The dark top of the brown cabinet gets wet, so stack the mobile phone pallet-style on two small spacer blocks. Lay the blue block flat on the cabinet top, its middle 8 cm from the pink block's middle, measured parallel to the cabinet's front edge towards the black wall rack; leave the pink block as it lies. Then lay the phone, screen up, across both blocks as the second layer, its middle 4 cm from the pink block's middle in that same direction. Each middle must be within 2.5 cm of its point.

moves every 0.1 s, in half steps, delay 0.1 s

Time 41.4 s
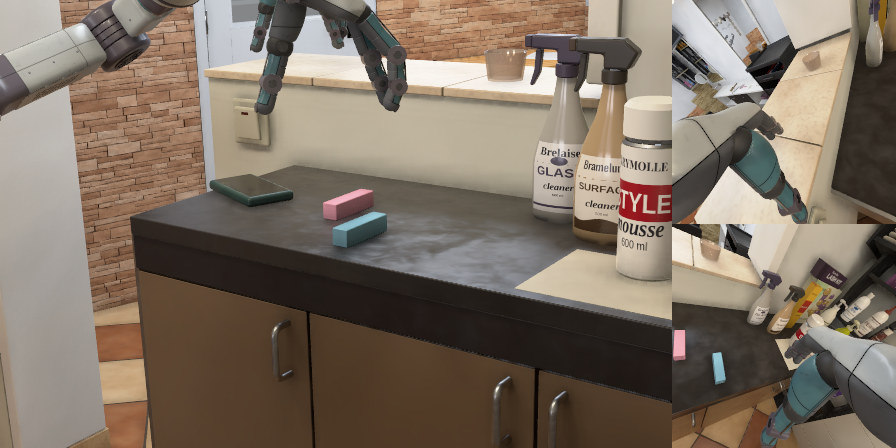C516 R497544540500600500599500513119t521486652i530630654m506630655e375505476 L482544701501600500401501486119t522514652i530370654m506370654e386546770

hold
R502506508t500503501i500497501m500496500
R504514518500502500500t500507501i500493501m500493500
R509524536500512500500t500510501i500490501m500490500
R513536552500524500500t500511500i500490500m500490500
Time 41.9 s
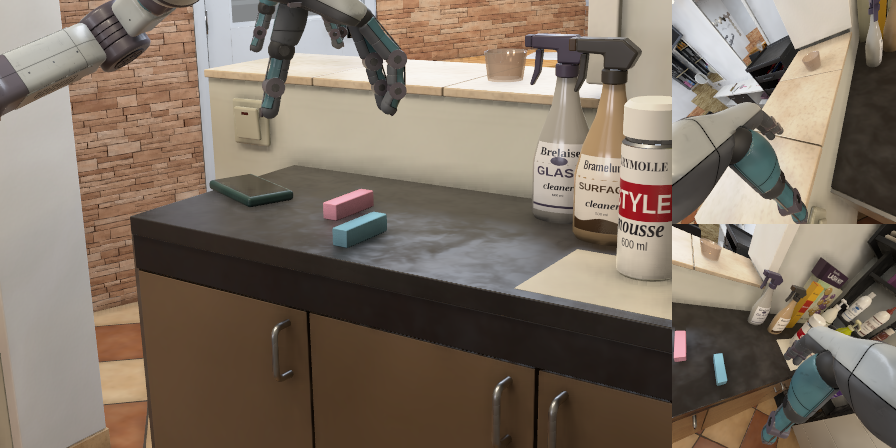C516 R497546543500600500599500512112t521492653i530623655m506625654e375505477 L481543701501600500401501486119t522514652i530370654m506370654e386546770

R514542564500532500500t500510500i500491500m500489500
R516544568500536500500t500510500i500490500m500489500
R516546568499538498500t500510500i500490500m500489500e542456566
R515546566499538498500t500511500i500490500m500489500e556482555
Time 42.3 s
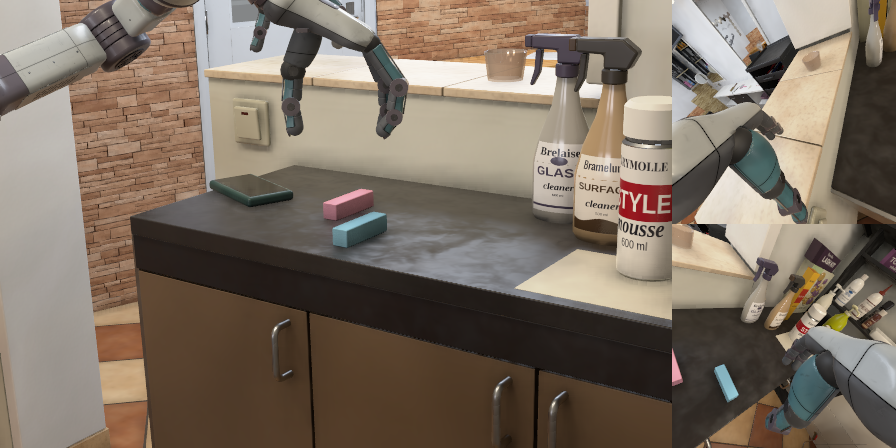C516 R500555556499600500599501488085t521505653i530610655m506611654e381495488 L481543701501600500401501486119t522514652i530370654m506370654e386546770

R516548564500536500500t500511500i500490500m500489500e568502546
R518552563500536500500t500499500i500501500m500499500e574514546
R515554562500536500500t500506500i500496500m500498500e576522545
R513558556500538500500t500499500i500498500m500498500e577530542
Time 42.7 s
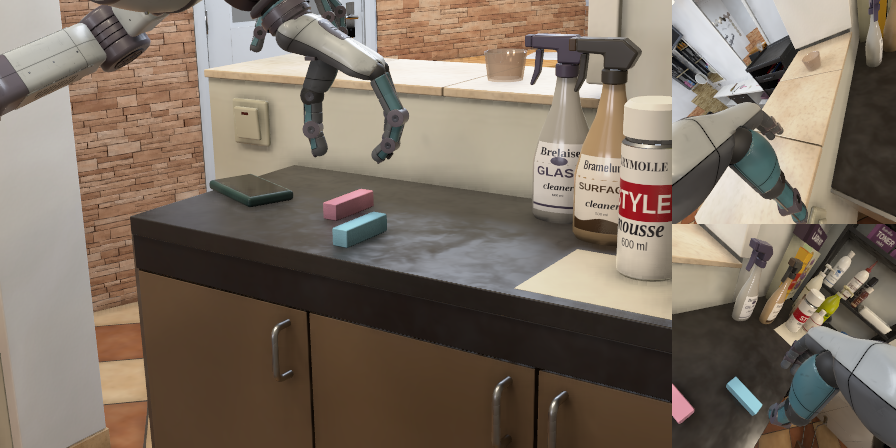C516 R504566570500600500592500461069t521513653i530603655m506602655e394493499 L481544701501600500401501486119t522514652i530370654m506370654e386546770

R510560542500534500500t500504500i500496500m500495500e572540531
R506562526500526500500t500500499i500500499m500499500e564552515
R504552512500518500500t500511499i500493499m500497499e545550500
R502534504t500501500i500498500m500498500e526536494
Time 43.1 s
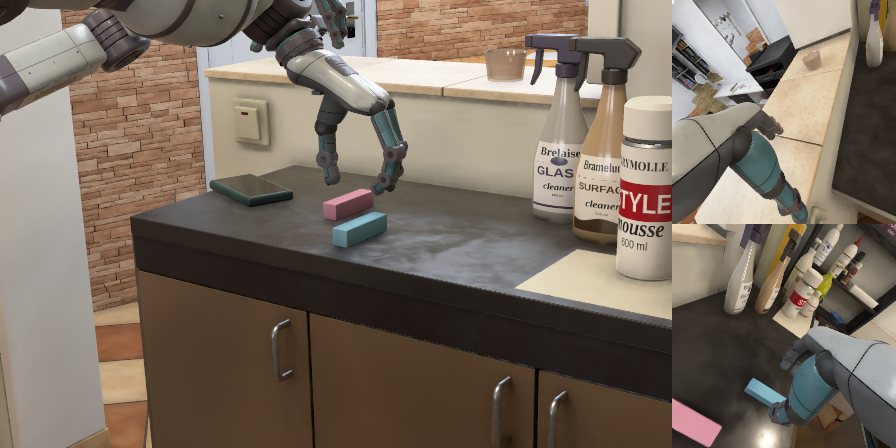C516 R506578578500600500581500441062t522517653i530599654m506598655e409502506 L482544701501600500401501486119t522514652i530370654m506370654e386546770

R499518503t500500501m500499500e513522494
Rt500498500i500501500
hold
Rt500501500
